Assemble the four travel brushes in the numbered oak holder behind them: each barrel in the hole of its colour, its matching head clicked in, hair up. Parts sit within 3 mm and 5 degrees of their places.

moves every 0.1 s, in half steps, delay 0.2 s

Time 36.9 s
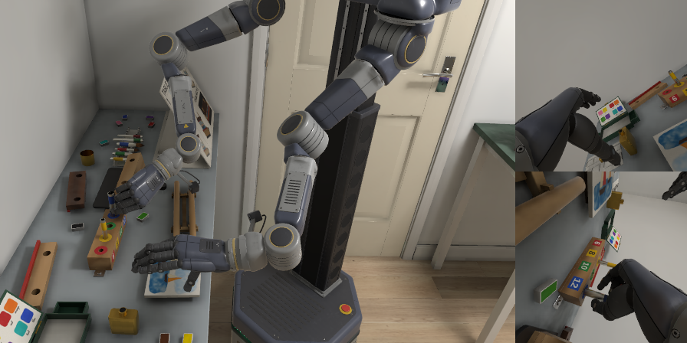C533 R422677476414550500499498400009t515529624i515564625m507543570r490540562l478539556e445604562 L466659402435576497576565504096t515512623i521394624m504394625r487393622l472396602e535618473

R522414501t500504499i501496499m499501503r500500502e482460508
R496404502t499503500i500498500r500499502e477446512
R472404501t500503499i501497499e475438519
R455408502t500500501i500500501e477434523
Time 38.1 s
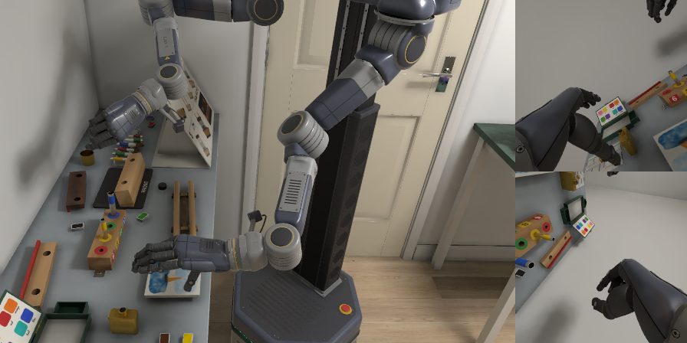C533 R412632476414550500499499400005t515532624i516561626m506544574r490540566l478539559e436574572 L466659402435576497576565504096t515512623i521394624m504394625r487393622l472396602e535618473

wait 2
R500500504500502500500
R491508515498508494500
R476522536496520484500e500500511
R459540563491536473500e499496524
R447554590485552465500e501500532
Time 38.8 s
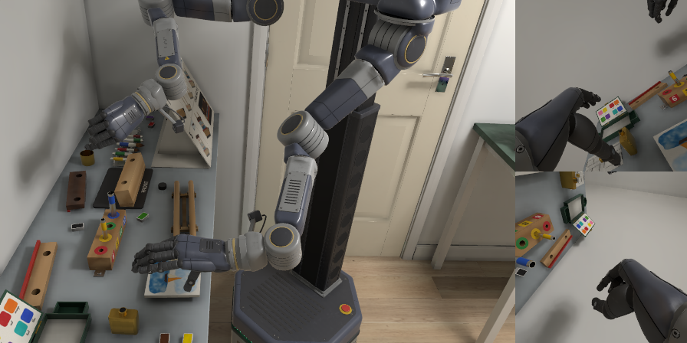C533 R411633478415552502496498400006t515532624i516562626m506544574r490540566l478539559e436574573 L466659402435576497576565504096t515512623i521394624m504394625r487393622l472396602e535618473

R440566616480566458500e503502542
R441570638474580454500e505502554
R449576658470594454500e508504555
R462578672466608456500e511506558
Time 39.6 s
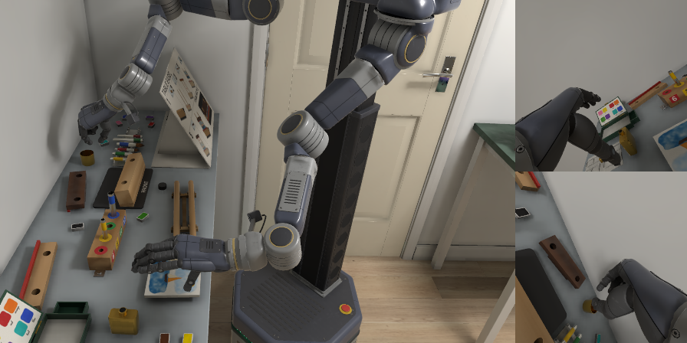C533 R393664535489594531405499469006t515532624i516562626m506544574r490540566l478539559e439575595 L466659402436576497576565504096t515512623i521394624m504394625r487393622l472396602e535618473

R529544653473624487500e525500555
R535534635479618491500e528504551
R537526615484606494500e527504543
R538520595490592496500e523504534
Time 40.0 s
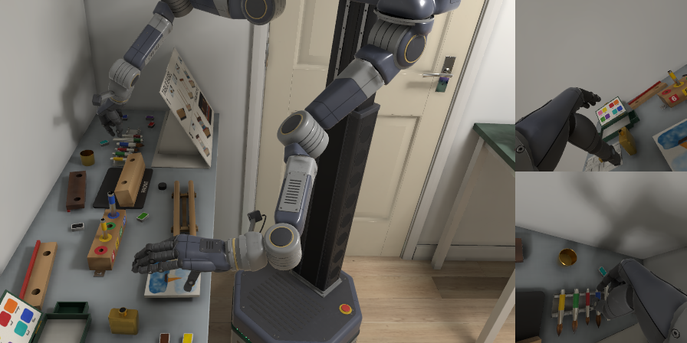C533 R398676571521598498421518559006t515532624i516562626m506544574r490540566l478539559e445575610 L466659402436576497576565504096t515512623i521394624m504394625r487393622l472396602e535618473

R534514575492576497500e521504528
R529510553497556497500e517504521
R518506533499534498500e508502510
R511502515499516498500e500500500
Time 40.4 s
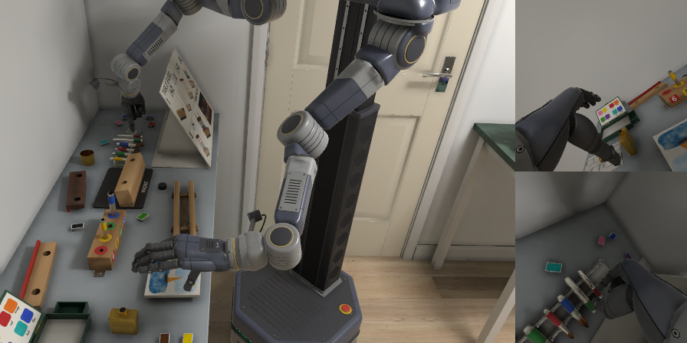C533 R405682592514596474480528594006t515532624i516562626m506544574r490540566l478539559e451576619 L466659402436576497576565504096t515512623i521394624m504394625r487393622l472396602e535618473

Re499500498
hold
hold
hold
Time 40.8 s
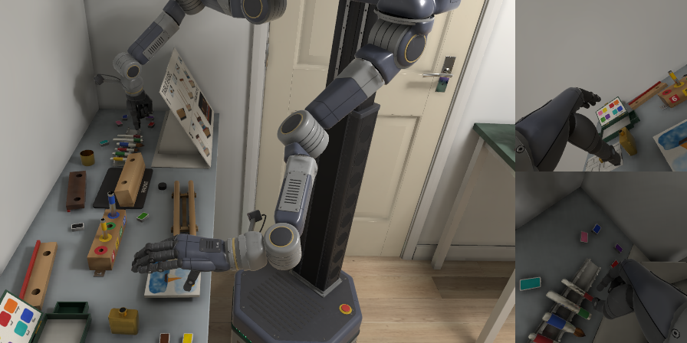C533 R408683596510595471497529596006t515532624i516562626m506544574r490540566l478539559e453576621 L465659402435576497576565504096t515512623i521394624m504394625r487393622l472396602e535618473

hold
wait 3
R493508494500504511500e506518504
R483520490500506520500e511536506
R480526489497506519500e512544504
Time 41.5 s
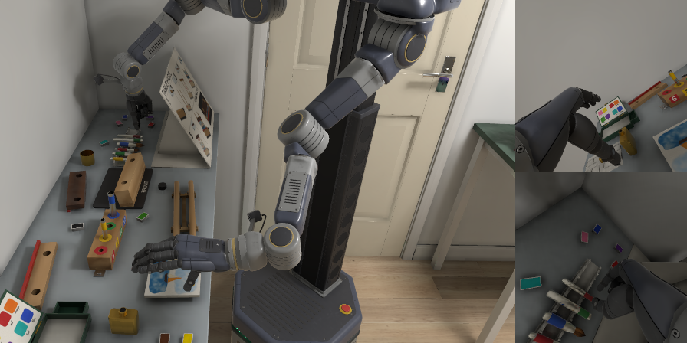C533 R407683596509595471496529596006t515532624i516562626m506544574r490540566l478539559e453576620 L466659402436576497576565504096t515512623i521394624m504394625r487393622l472396602e535618473

R484524492498506516500e511540500
R491520493e504532494
R497514493
R500508496
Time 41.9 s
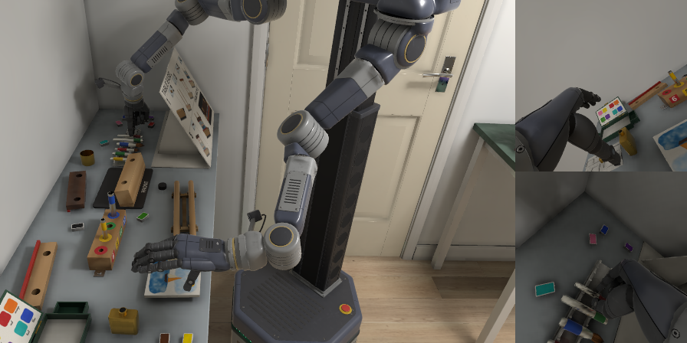C533 R402689594496595470497530595006t515532624i516562626m506544574r490540566l478539559e455586621 L466659402436576497576565504096t515512623i521394624m504394625r487393622l472396602e535618473

R502502499
hold
Rt500504500i500495500
Ri500494500
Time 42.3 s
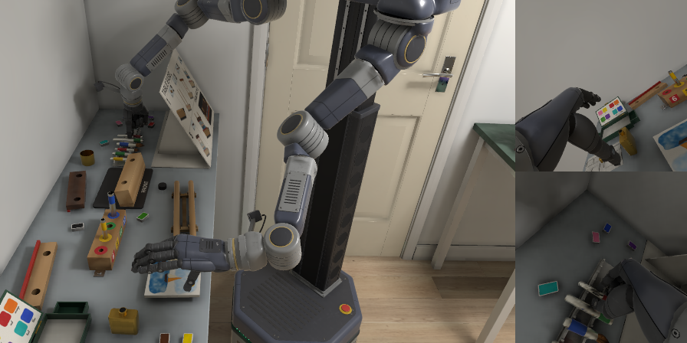C533 R402690593496595470497530595006t515532624i516562626m506544574r490540566l478539559e455587620 L466659402436576497576565504096t515512623i521394624m504394625r487393622l472396602e535618473

Rt500504500i501493499
Rt500504500i501494499
Rt500502499
Rt500506498i501492497m500500499r500500498l501500499
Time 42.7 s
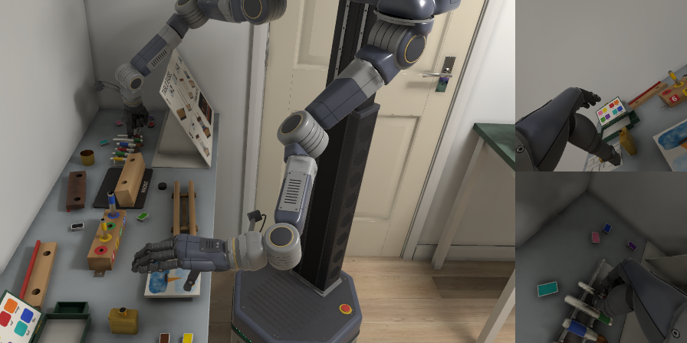C533 R402690593496595470497530595000t515535625i516557626m506544574r490540566l478539559e455587620 L466659402436576497576565504096t515512623i521394624m504394625r487393622l472396602e535618473

Rt501510496i502488495m500500497r500500497l501500497
Rt501511496i502487495
Ri502489496m500500497r500500497
Rm500500497r500500497l501501498
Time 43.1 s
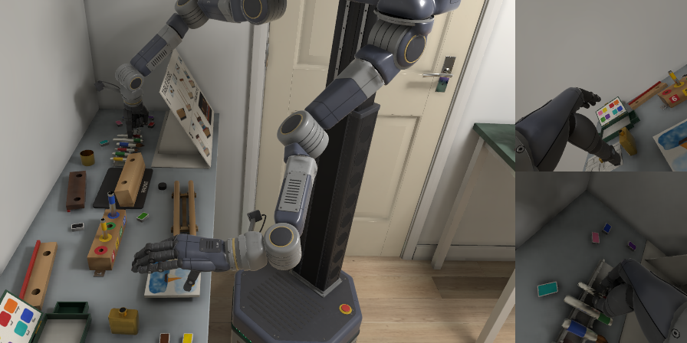C533 R402690593496595470497530595000t515536624i516555625m506544572r490540564l479539558e455587620 L466659402436576497576565504096t515512623i521394624m504394625r487393622l472396602e535618473

Rm500500497l501501498
Rm500500497r500500497l500501498
hold
R503494501m500500497r500501497l500500498
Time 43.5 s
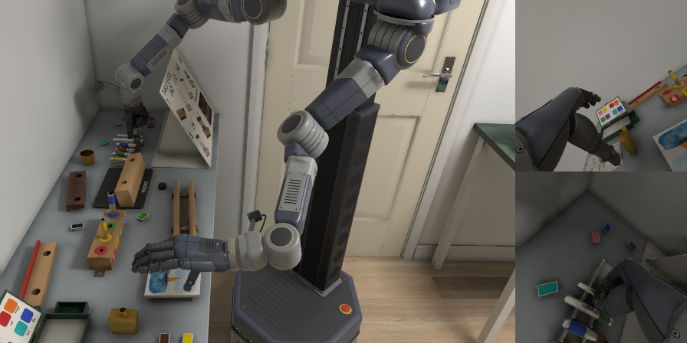C533 R402690593496595470497530595000t515536624i516556625m506544569r490540561l479540555e455587620 L466659402436576497576565504096t515512623i521394624m504394625r487393622l472396602e535618473

R503474503
R504448500503496501500m500500497r500501498l500501498
R507424486505486502500e496446510
R509410466507474501500t502511497m500500497r500501498l500501498
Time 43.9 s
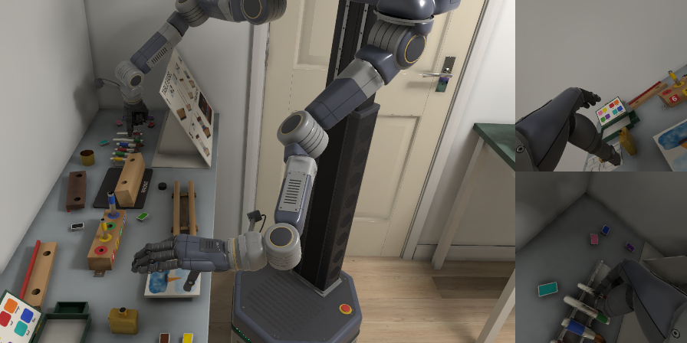C533 R402687594496595471496529596000t515536624i516556625m506544566r490541558l479540553e456586621 L465659402436576497576565504096t515512623i521394624m504394625r487393622l472396602e535618473

R512410441512464502500
R516418419514458503500
R516430409516452502500m500501499r499502499e464450456
R515440407516450502500e462454445
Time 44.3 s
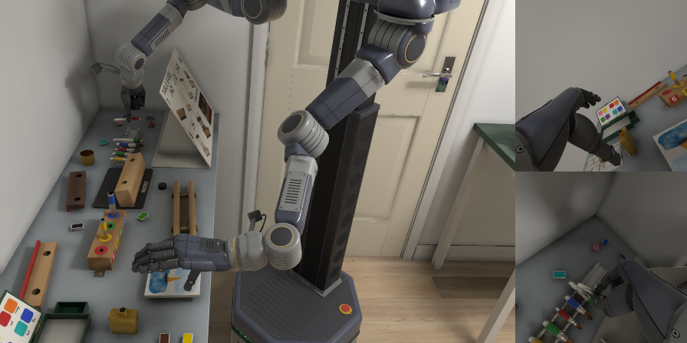C533 R404666582500598479471521593000t515536624i516556625m506544563r490542556l478541551e452571621 L466659402435576497576565504096t515512623i521394624m504394625r487393622l472396602e535618473

R516450409517448504500e462464440 Le498502501
R517458412519448503500e465472437
R516464415519450505500e466476430
R517472417519450505500e471484430
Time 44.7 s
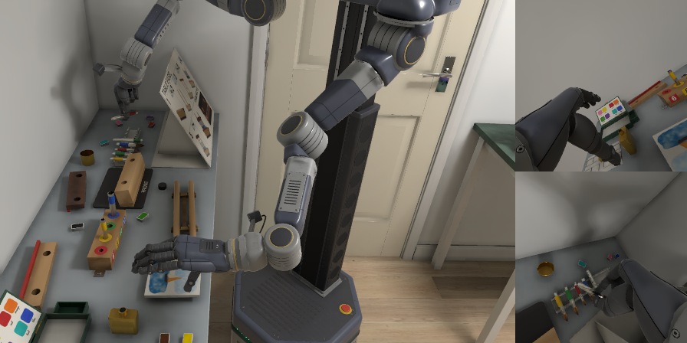C533 R407655564504600491440509579000t515536624i516556625m506545562r490543555l478541551e446563612 L465659402436576497576565504096t515512623i521394624m504394625r487393622l472396602e535619473

R515472418519450505500e475484426
R513474418519450505500
R514478420522450506500
R515478422522452506500
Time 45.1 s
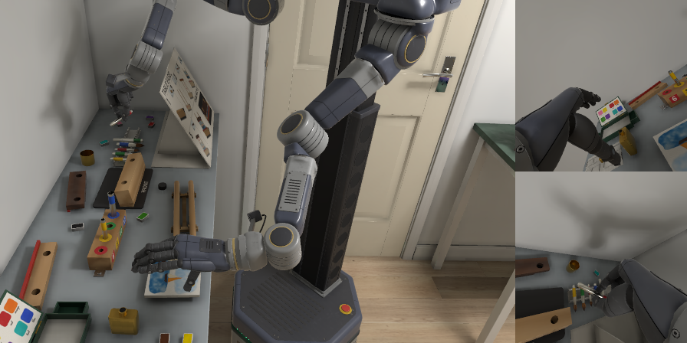C533 R410649546501600508414496551000t515536624i516556625m506545562r490543555l478541551e440558596 L466659402436576497576565504096t515512623i521394624m504394625r487393622l472396602e535618473

R518482423520452507500e492488423
R516484424521452509500e495488422
R518486423524452510500e499494420
R516488424524452510500e504494422
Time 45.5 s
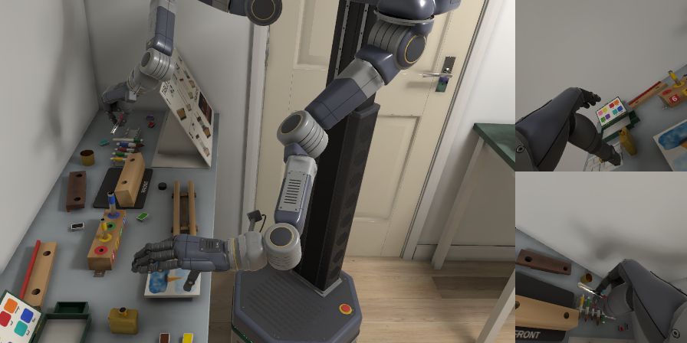C533 R412645529490597523402486515000t515536624i516556625m506545562r490543555l478541551e437555580 L465659402436576497576565504096t515512623i521394624m504394625r487393622l472396602e535618473

R515490422522452510500
R516492424522452512500e506510441
R518496423523454514500e505522446
R516496424523454514500e509522444
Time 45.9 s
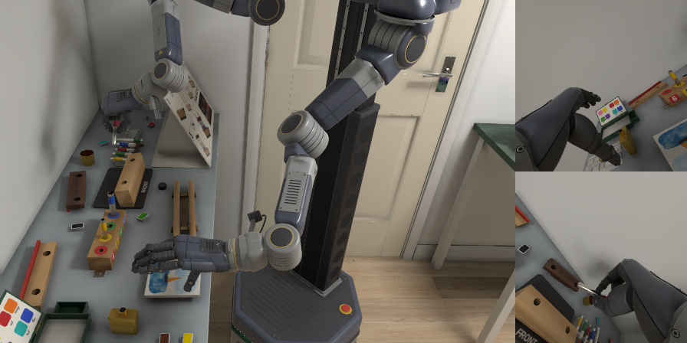C533 R414643512472590533405480475000t515536624i516556625m506545562r490543555l478541551e437553564 L466659402436576497576565504096t515512623i521394624m504394625r487393622l472396602e535618473

R517498421524454516500e508530451
R516502419522454517500e510530452
R516506419523454519500e513534453
R515506418524454520500e511542463
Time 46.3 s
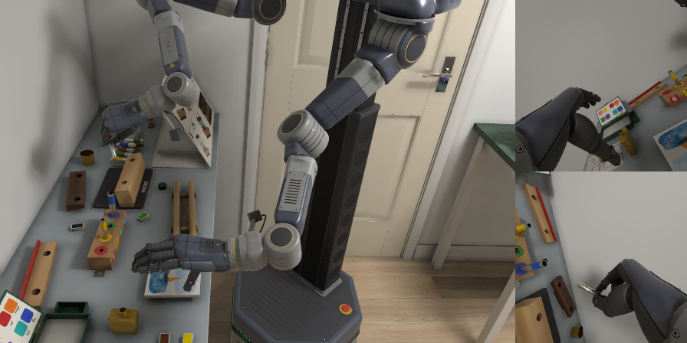C533 R417642492447577535426478436000t515536624i516556625m506545562r490543555l478541551e440560549 L466659402435576497576565504096t515512623i521394624m504394625r487393622l472396602e535618473

R516512415522456521500e512546462
R514518414522456521500e517548463
R513526408523456523500e519556464
R512534404521456524500e526560459
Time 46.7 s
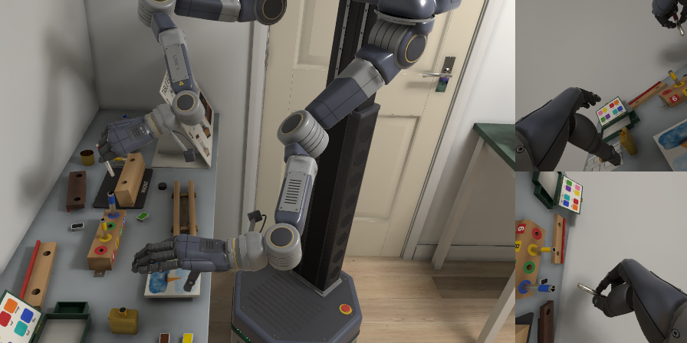C533 R419644475428563528452482414000t515536624i516556625m506545562r490543555l478541551e442567543 L466659402435576497576565504096t515512623i521394624m504394625r487393622l472396602e535618473

R510550405519458525500e533570460
R506564411516462523500e540584466
R499578431512468519500e544586471
R495584452509476516500t502512496e548584480
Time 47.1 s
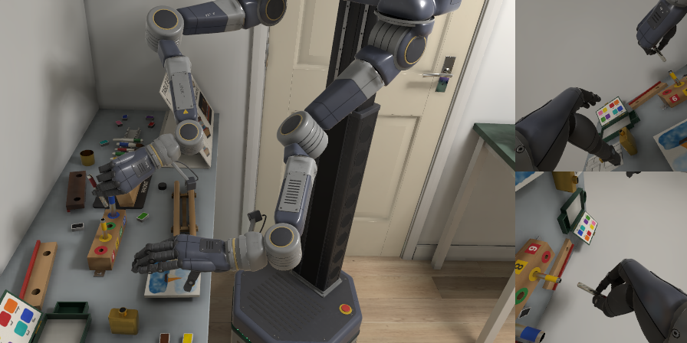C533 R420654450410543509487493401000t515536624i516556625m506545562r490543555l478541551e450585532 L466659402435576497576565504096t515512623i521394624m504394625r487393622l472396602e535618473

R494574474504486509500
R493556494501494502500
R494528502
R499508503
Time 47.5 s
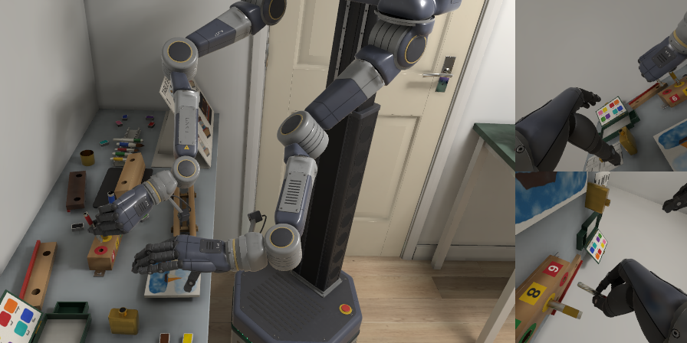C533 R418669443406535501498498400000t516536624i516556625m506545562r490543555l478541551e458597528 L466659402435576497576565504096t515512623i521394624m504394625r487393622l472396602e535618473

hold
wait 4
R500498504
hold
hold
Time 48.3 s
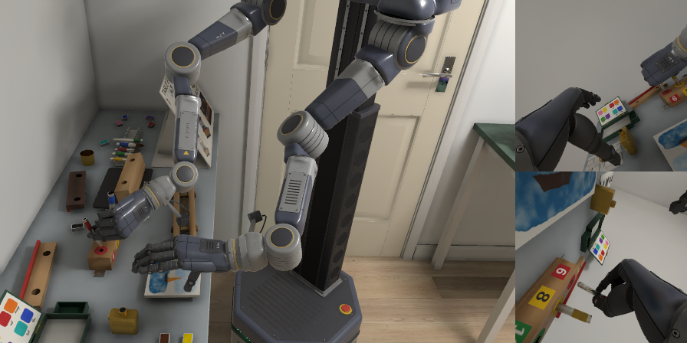C533 R418671443407536500499498400000t516536624i516556625m506545562r490543555l478541551e459600528 L466659402435576497576565504096t515512623i521394624m504394625r487393622l472396602e535618473

hold
R503508501503498501500
R503516501504498500500
R503520503
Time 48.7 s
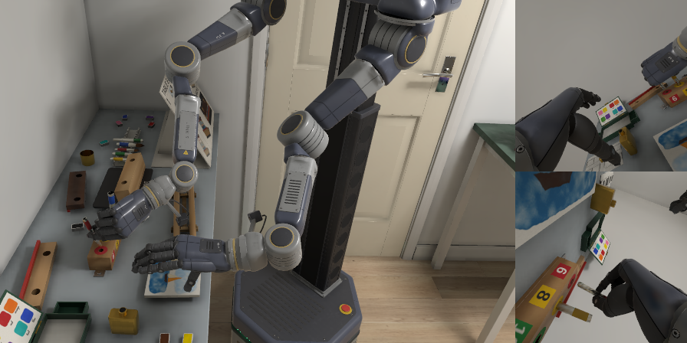C533 R418672443407536500499498400000t516536624i516556625m506545562r490543555l478541551e460600528 L466659402435576497576565504096t515512623i521394624m504394625r487393622l472396602e535618473

R503518503
hold
hold
R501498502
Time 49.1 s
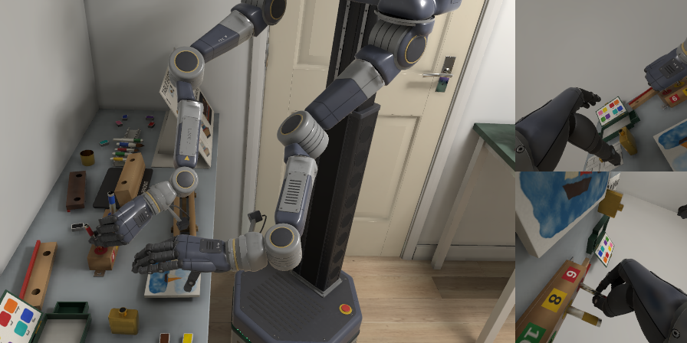C533 R418676443407536500500500400000t516536624i516556625m506545562r490543555l478541551e462603527 L466659402435576497576565504096t515512623i521394624m504394625r487393622l472396602e535618473

hold
hold
R508500503500500496500
R514502503500500489500
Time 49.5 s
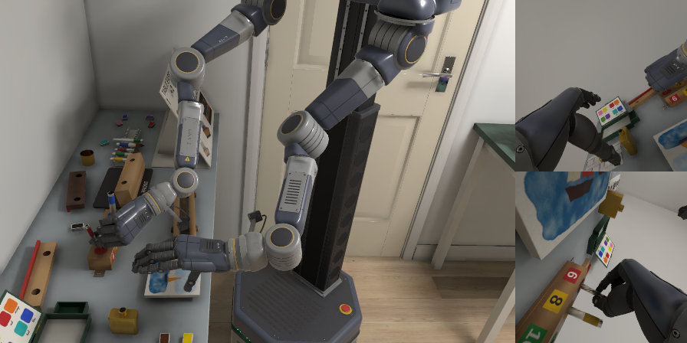C533 R418676443407536500500500400000t516536624i516556625m506545562r490543555l478541551e462603527 L466659402435576497576565504096t515512623i521394624m504394625r487393622l472396602e535618473

R514506503499500487500t503512496i501490497
R512512502500500489500
R507516501500500489500
R503516503500500489500
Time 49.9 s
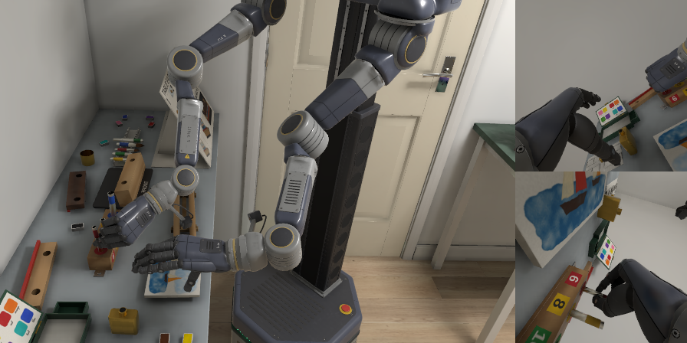C533 R421678443410543500500500400000t516537624i516557626m506545562r490543555l478541551e461602528 L466659402435576497576565504096t515512623i521394624m504394625r487393622l472396602e535618473

R501516502501500491500
R501512502499500492500t501508497i502491497
R503506501t500503499i500497499
Rt500499500i500501500
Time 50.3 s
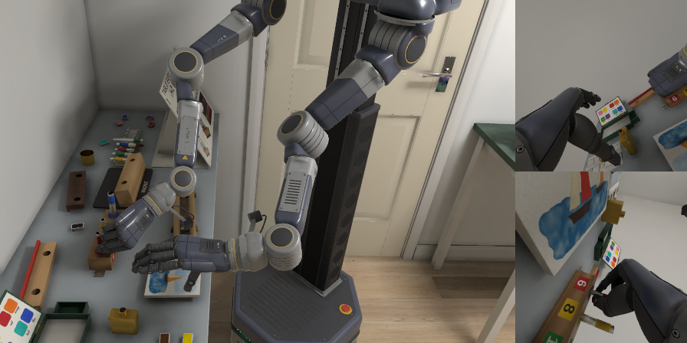C533 R421682443413549500500499400000t517537624i516557626m506545562r490543555l478541551e461604529 L466659402435576497576565504096t515512623i521394624m504394625r487393622l472396602e535618473

Rt500498500i499502500
Rt500497500i499503500
Rt500496500i499504500
Rt499496500i499505499m500499505r500498504l500500503
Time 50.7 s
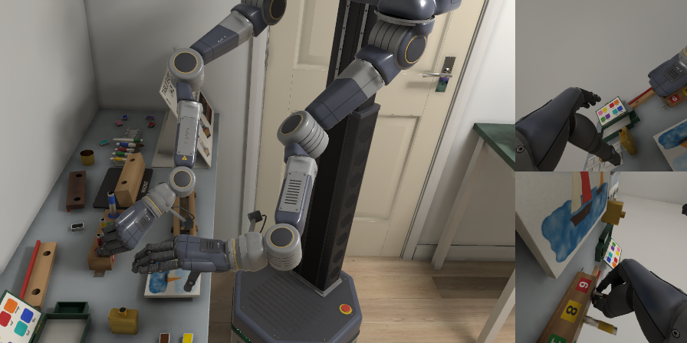C533 R421683443413550500500499400002t516534624i516558626m506545562r490543555l478541551e462604529 L466659402435576497576565504096t515512623i521394624m504394625r487393622l472396602e535618473

Rt499498500m500498507l500499503
Rm500499508r500498507l501498506
Ri500501500r500500504l500499503
R503496503m500501503r500500503
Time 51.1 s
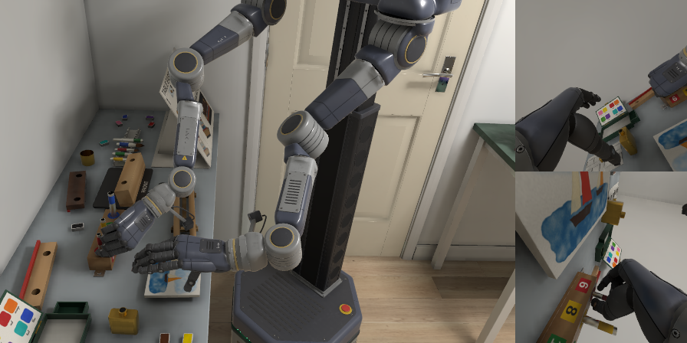C533 R421683443413550500500499400007t516531624i515563625m506544568r490541559l478541553e462604529 L466659402435576497576565504096t515512623i521394624m504394625r487393622l472396602e535618473

R519484503i500499500m500500502r500500502l500500502
R535468505m500500502r500500502
R543444510m500500502r500500502e472464505
R543426519m500500502r500500502l501500502e462452514
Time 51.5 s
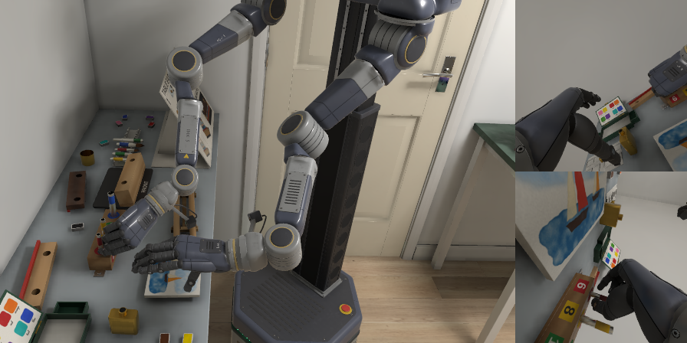C533 R424681443413550500500499400008t515531624i515563625m506544572r490541563l478540557e461603529 L466659402435576497576565504096t515512623i521394624m504394625r487393622l472396602e535618473

R521414535e451446529
R496406547r500499501e445440545
R482406555r500499501e445436556
R476410562e452440561
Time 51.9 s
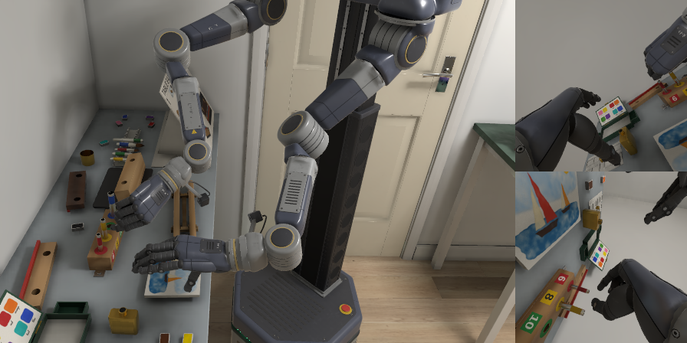C533 R430664448413550499500499400007t515531624i515563625m506544574r490541565l479540559e452593533 L466659402435576497576565504096t515512623i521394624m504394625r487393622l472396602e535618473

R475414565l500499500e459438563
R475418560
R480430552
R485446541
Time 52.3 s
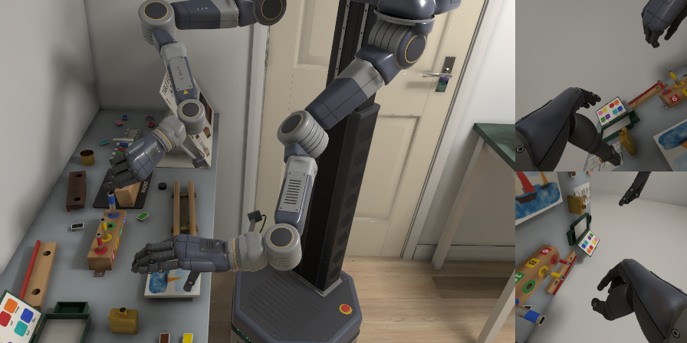C533 R425645461413550499500499400007t515531624i515563625m506544574r490540566l479539559e441579547 L466659402435576497576565504096t515512623i521394624m504394625r487393622l472396602e535618473

R492470523
R499490507
hold
hold
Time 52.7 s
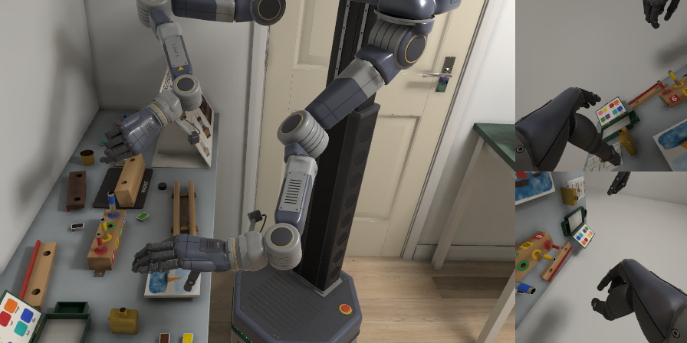C533 R422635468413550499500499400007t515531624i515563625m506544574r490540566l478539559e437571557 L466659402435576497576565504096t515512623i521394624m504394625r487393622l472396602e535618473

R503498501502500499500
R501498502
R495504509499504498500e500494496
R479516526496516491500e499500507
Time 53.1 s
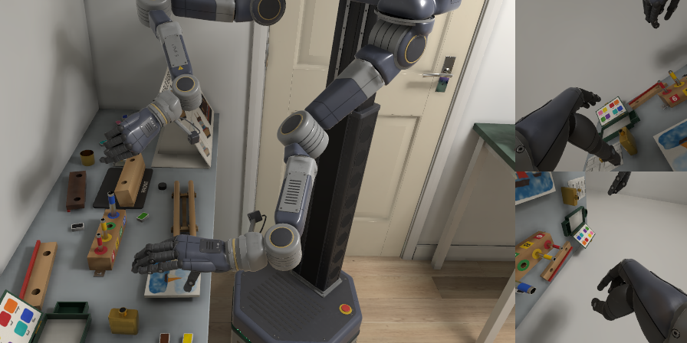C533 R422635468414550500500500400007t515531624i515563625m506544574r490540566l478539559e437570557 L466659402435576497576565504096t515512623i521394624m504394625r487393622l472396602e535618473

R459528552493532479500e495502524
R438542580487548469500e493504540
R428558608482562462500e493510551
R424566634476578458500e494508559
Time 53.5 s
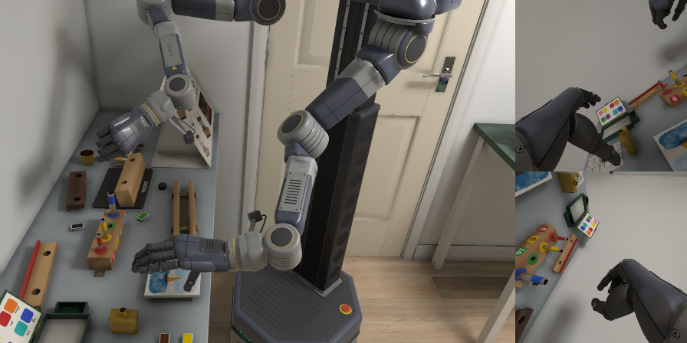C533 R416640477421560512482497402007t515531624i515563625m506544574r490540566l478539559e437570560 L466659402435576497576565504096t515512623i521394624m504394625r487393622l472396602e535618473

R428570658471594456500e497510571
R437570676464608456500e501508580
R454570684462618462500e506506582
R472566687460626467500e511508578
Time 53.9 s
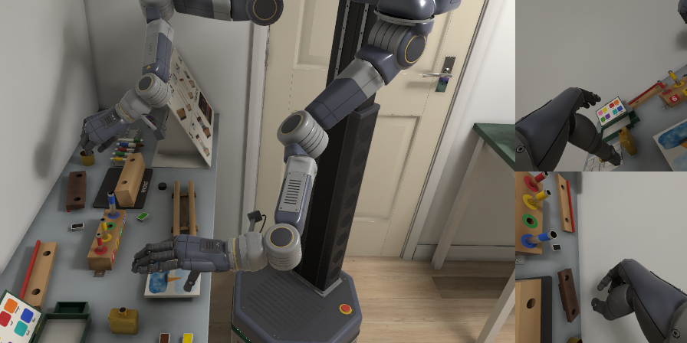C533 R401657509462585536425494434007t515531624i515563625m506544574r490540566l478539559e435572574 L466659402435576497576565504096t515512623i521394624m504394625r487393622l472396602e535618473

R491560684461632475500e518508584
R506552675464634482500e523512579
R519544659469630487500e527510575
R528536640475622491500e527508565
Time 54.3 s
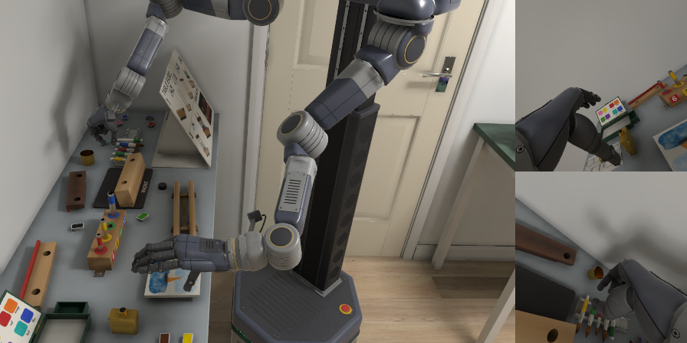C533 R398673554516598511408511537007t515531624i515563625m506544574r490540566l478539559e440574598 L466659402436576497576565504096t515512623i521394624m504394625r487393622l472396602e535618473

R533530621480610493500e528508557
R533520599485594495500e526508547
R531516578490578498500e521506535
R525512555495558498500e517508525
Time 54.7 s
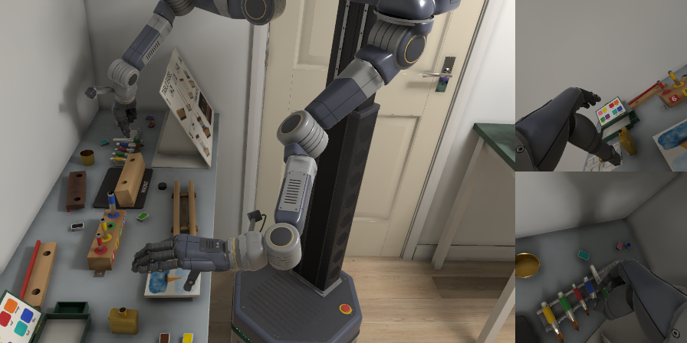C533 R404680578518596481460525588007t515531624i515563625m506544574r490540566l478539559e445575610 L466659402436576497576565504096t515512623i521394624m504394625r487393622l472396602e535618473

R516504532497536499500e511506515
R508500514499516498500e504502505
hold
R502498499
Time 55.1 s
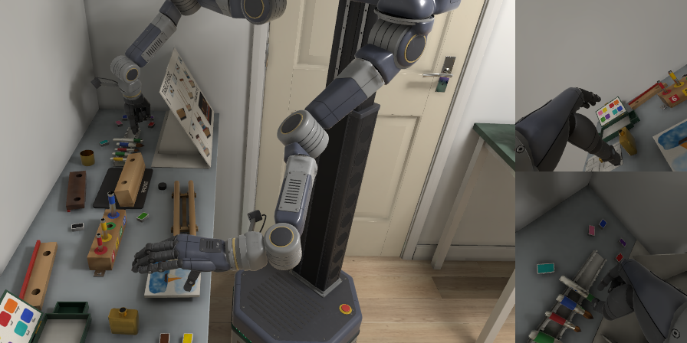C533 R408682588510595471496529596007t515531624i515563625m506544574r490540566l478539559e450576617 L466659402436576497576565504096t515512623i521394624m504394625r487393622l472396602e535618473

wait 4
R504498498
hold
hold
R502500499499500503500
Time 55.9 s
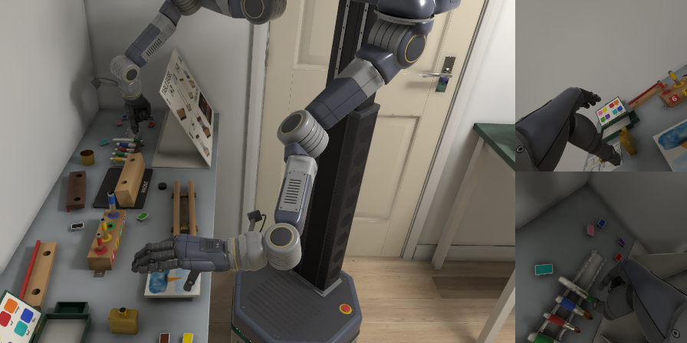C533 R408682588510595471497529596007t515531624i515563625m506544574r490540566l478539559e450576617 L466659402436576497576565504096t515512623i521394624m504394625r487393622l472396602e535618473

R493508494500502511500e506516504
R485518491499506518500e508536503
R483526490499506518500e509546501
R484526492500504515500e507544497
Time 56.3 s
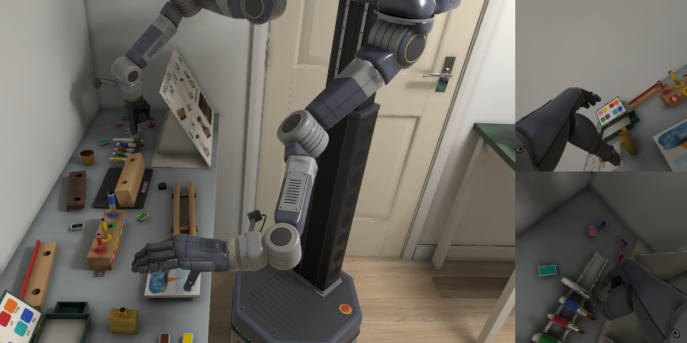C533 R406684587505596471496529596007t515531624i515563625m506544574r490540566l478539559e450577617 L466659402436576497576565504096t515512623i521394624m504394625r487393622l472396602e535618473

R491522493499502509500e504532494
R496514495
R500506496
hold
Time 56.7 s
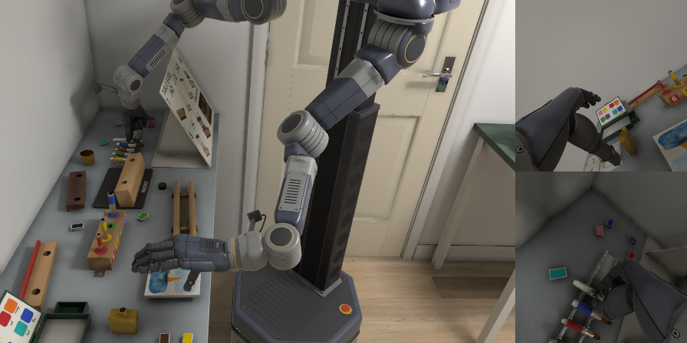C533 R403689586496595470496530595007t515531624i515563625m506544574r490540566l478539559e452586617 L466659402436576497576565504096t515512623i521394624m504394625r487393622l472396602e535618473

hold
Rt499503500i500497500
Ri501496500
R503498501t500503500i501496500
Rt500503500i500495500
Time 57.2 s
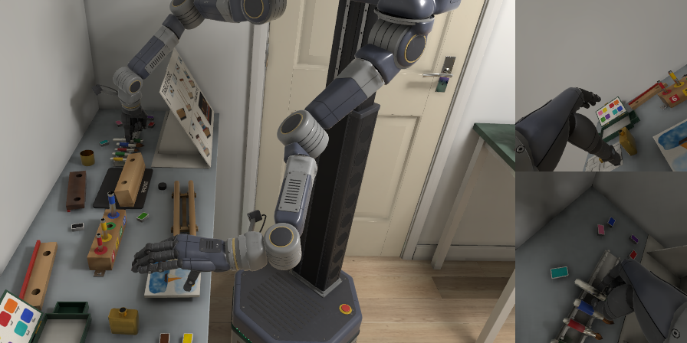C533 R402690585496595470496530595006t515532624i515561625m506544574r490540566l478539559e452587616 L466659402436576497576565504096t515512623i521394624m504394625r487393622l472396602e535618473

Rt500503500i499500500
Ri500497499
Rt501506498i501492497m500500498r500501498l501501498
Rt501510497i502488496m500500497r500500497
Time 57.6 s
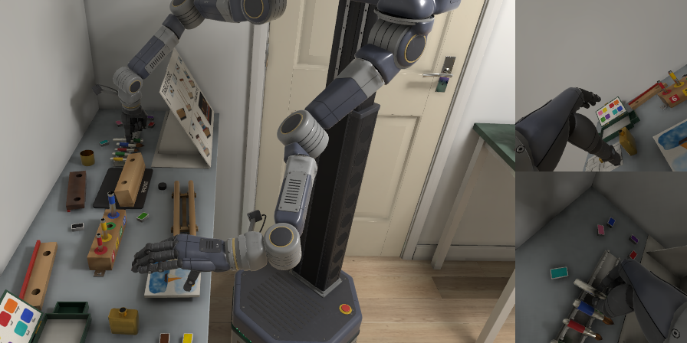C533 R402690585496595470496530595003t515534624i515560626m506544574r490540566l478539559e452587616 L466659402436576497576565504096t515512623i521394624m504394625r487393622l472396602e535618473

Rl501501497
Rt501511497m500500497r500500497
Rm500500497r500500497l500500498
Rm500500497r500500497l500500498
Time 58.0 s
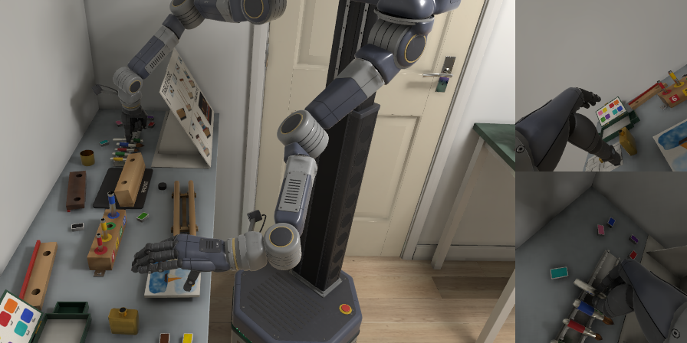C533 R402690585496595470496530595001t515535624i516558625m506544571r490540563l479540557e452587616 L466659402436576497576565504096t515512623i521394624m504394625r487393622l472396602e535618473

Rm500500497r500500497l500500498
R500496500
R487482501m500500497r500501497l500501498
R471462497503496501500
